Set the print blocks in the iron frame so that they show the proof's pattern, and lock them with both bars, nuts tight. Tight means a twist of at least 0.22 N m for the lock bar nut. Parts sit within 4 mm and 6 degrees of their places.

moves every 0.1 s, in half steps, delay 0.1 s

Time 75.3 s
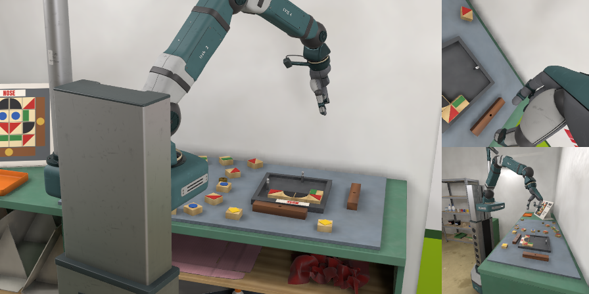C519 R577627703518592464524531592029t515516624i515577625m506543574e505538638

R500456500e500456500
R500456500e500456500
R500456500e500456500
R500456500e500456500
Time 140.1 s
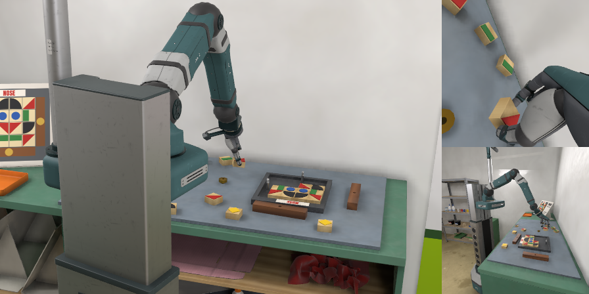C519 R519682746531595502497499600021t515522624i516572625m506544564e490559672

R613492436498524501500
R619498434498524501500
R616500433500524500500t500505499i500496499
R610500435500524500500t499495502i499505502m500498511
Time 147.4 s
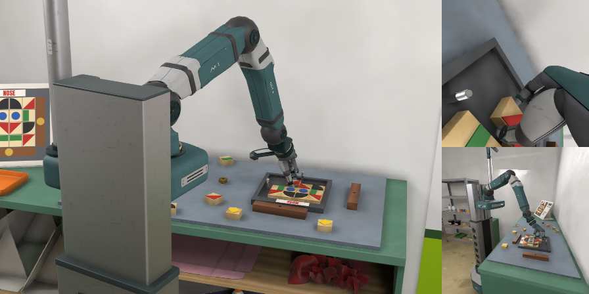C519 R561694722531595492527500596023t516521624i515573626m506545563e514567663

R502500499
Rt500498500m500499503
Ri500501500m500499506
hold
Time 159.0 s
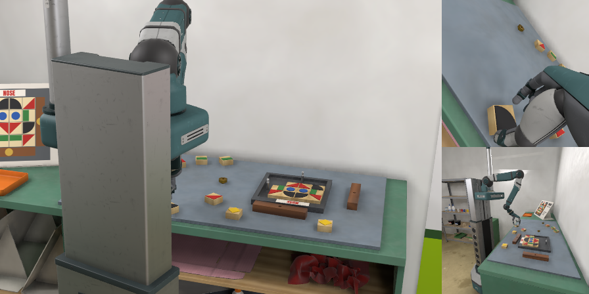C519 R465691677501600501503499600032t515515624i515579625m507544574e469558684

R508500498506550534500
R507500496511550533500
R506502494514550534500
R506502494517548536500
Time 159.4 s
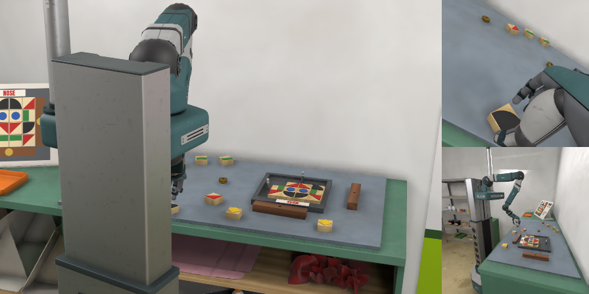C519 R465691677478597510539500592032t515515624i515579625m507544574e472562685

R506504494524546535500
R506510491525542534500
R505524492526536531500
R503532493526528527500t500506500i500494500
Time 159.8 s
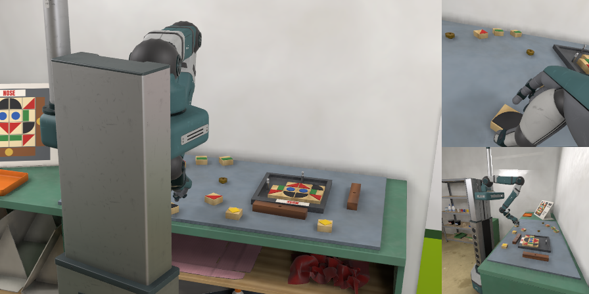C519 R466692677462586534566500575032t515515624i515579625m507544574e475574685

R502524496517516516500t500502500i500499500
R503510498506506506500t500506500i500495500m500500498
Rt500505500i500495500m499500500
Ri500495500
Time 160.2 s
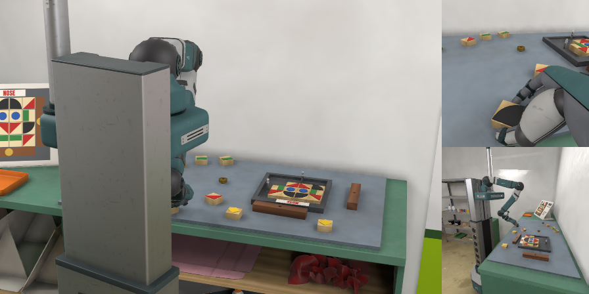C519 R466696677458578546574500568026t515519625i515575625m507544573e476586684

Rt500504500i500499500m500500501
Rt500503499i500497499
Rt500505499i501495499m500500497
Rt500504499
Rt500505499i500494499m500500497
Rm500500497
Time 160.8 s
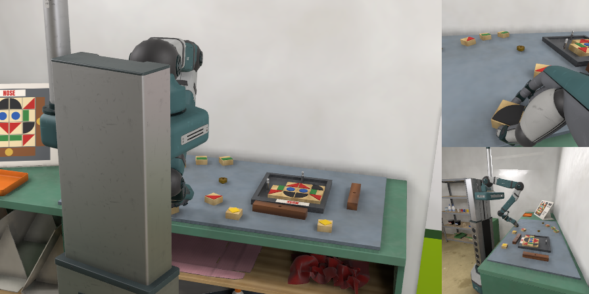C519 R466696677458578546574500568022t515521624i516573625m506544572e476586684

Rm500500497
Ri501495500m500500497
R500500500499498498500
R498498501492490491500
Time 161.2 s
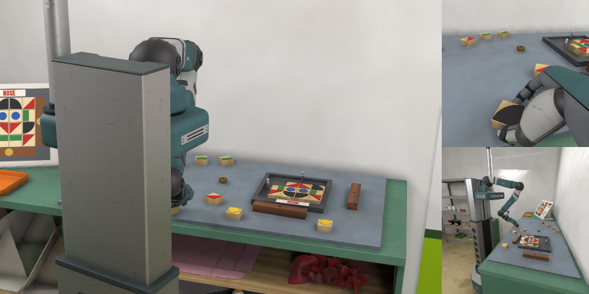C519 R466696677458578546574500568022t515521624i515573625m506544568e476586684

R498496504481480481500
R497496507476470472500
R495496508473462467500
R495496508475454464500
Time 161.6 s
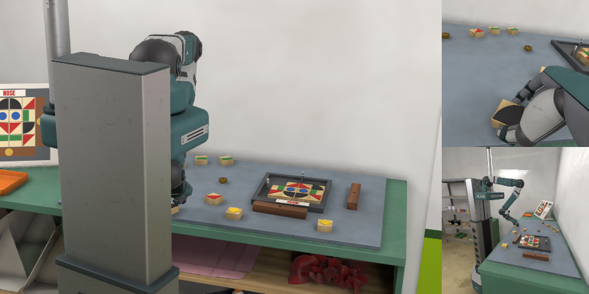C519 R466696677463587532564499577022t515521624i515573626m506544567e476579685

R495498508477450462500
R494498506483448464500
R493498504487448463500
R492500502490446464500
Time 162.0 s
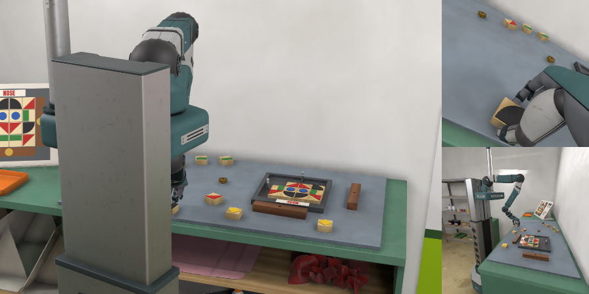C519 R466696677481598508535499594022t515522624i515573626m506544567e473567685

R491500501494446464500
R491500501499446463500
R493500500501448464500
R493502500503452467500
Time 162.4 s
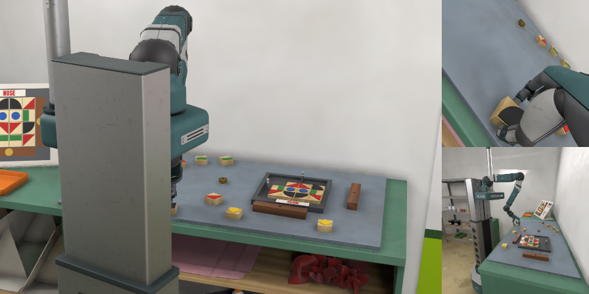C519 R465696677506600501496499600022t515522624i515573626m506544567e469563685

R493502497506458471500
R496502498504476484500
R499500498501492495500
hold
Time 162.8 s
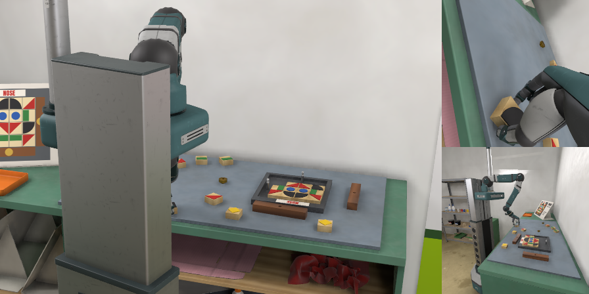C519 R465696677524597508468500595022t515522624i515573626m506544567e465565685

hold
R504470502500502500500t501506499i500493498m500500499
R515438509500506500500t501509499i501490498m500501498
R542422526500514500500t501510498i501490498m500500497
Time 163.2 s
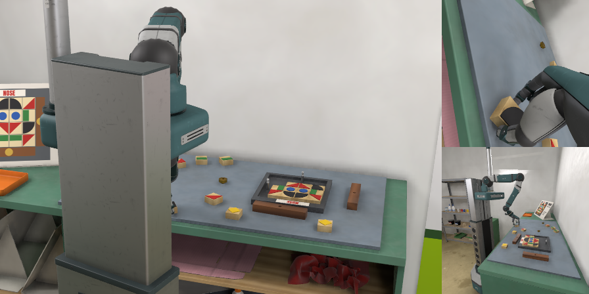C519 R465694677525597508468500595022t515521624i515572625m506544567e465563685

R571428539500524500500t501511498i501490498m500500497
R596452554500530500500m500501498
R611480563500532500500
R619496568500530500500
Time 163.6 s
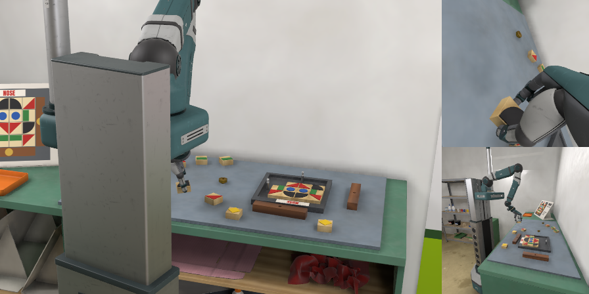C519 R478680685525597505482500598021t515522624i515572625m506544564e477544680

R621500567500528500500
R621500564500526500500
R621498564500524500500
R621498564502520499500
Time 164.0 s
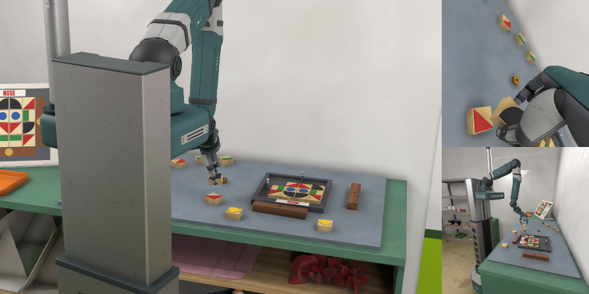C519 R501680699526597499503500600022t516522624i515572625m506545563e492540674

R620498565501518497500
R620500565500516500500
R620498565500516500500
R616498563502514499500
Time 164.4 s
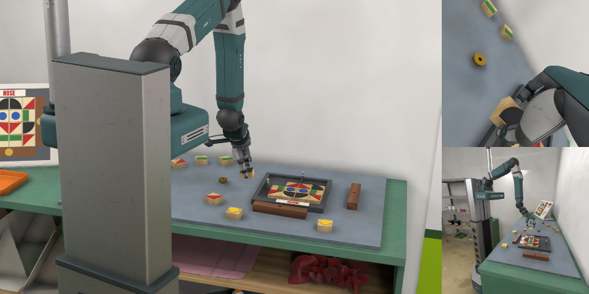C519 R526680712525597495517500599022t516522624i515572625m506545563e503542670

R608500558502512499500
R581514544502508499500
R552524527502504499500
R523520511
